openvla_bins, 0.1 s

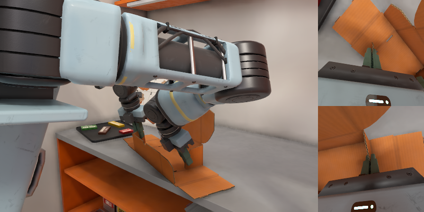R 91 172 806, 43 81 40, 49 17 -86, 2. L -73 111 994, 22 88 42, 85 3 -52, 2. Base. Camera 361, -1 -98 -20

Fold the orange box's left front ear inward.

128 128 128 128 128 128 0 130 128 126 129 141 132 0 128 128 128
